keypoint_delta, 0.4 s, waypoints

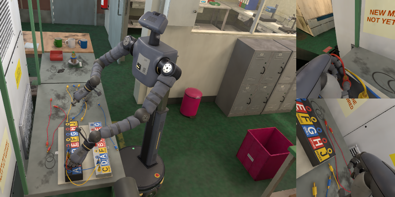R -345 1082 1435, -16 97 19, -77 0 -64, 35, tips 15 12 111, 15 81 112, 6 44 74, -10 40 66, -22 39 60. L -303 1164 978, -51 85 11, 27 4 96, 9, tips 17 -30 106, 18 -64 107, 7 -44 75, -10 -40 66, -21 -39 59. Base. Camera 1237, 8 55 83, 99 -14 0

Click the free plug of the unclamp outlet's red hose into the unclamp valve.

R500500500503501503496501498t500500500i500500500m500500500r500500500l500500500 L464476508581530481583533489t500499500i500500500m500500500r500500501l500500500 B500500500
